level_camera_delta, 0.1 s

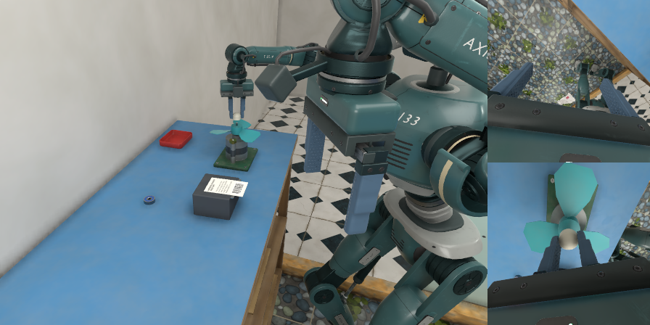R -20 455 1148, 0 100 0, 99 0 13, 28. L 103 220 329, 0 100 0, -19 0 98, 110. Base. Camera 635, 1 49 87, 100 -1 0

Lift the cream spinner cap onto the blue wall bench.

R502500503500500500472 L500500500
